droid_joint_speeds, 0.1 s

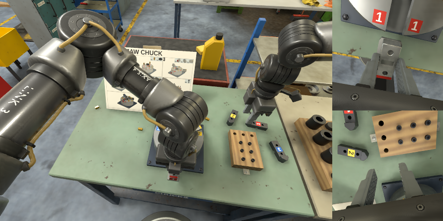R joints 111 41 -122 114 -68 7 75, 481 -305 171, 0 0 -100, -100 9 0, 38. L joints 96 -12 -109 118 -69 -4 30, 313 -30 106, 0 0 -100, -15 -99 0, 28. Torso joints 843. Base. Camera 126 0 653, 62 0 -78, -1 -100 0

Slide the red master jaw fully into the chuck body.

[0.00, -0.01, 0.00, -0.01, 0.00, 0.00, 0.00, 0.66, -0.06, 0.00, -0.06, -0.12, 0.02, -0.03, -0.13, 1.00, 0.000, 0.000, 0.000, 0.00]
